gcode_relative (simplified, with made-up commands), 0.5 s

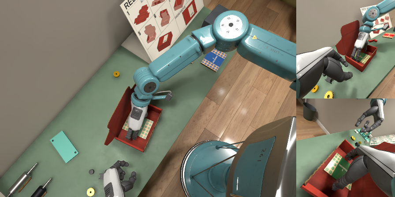R 539 -1 23, 0 0 -100, 0 100 0, 93, tips 15 -7 124, 21 100 126, 4 101 125. L 493 157 112, -22 -45 -87, -91 42 1, 11, tips 15 -29 124, 15 -66 125, 6 -44 75. Base. Camera 447 112 770, 13 -29 -95, -91 -42 0

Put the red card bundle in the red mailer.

T1 G91 G1 X-28.1 Y-50.9 Z73.0 A-0.3 B0.0 C-9.4 S92.6
T2 G91 G1 X0.0 Y0.0 Z0.0 A0.0 B0.0 C0.0 S11.6
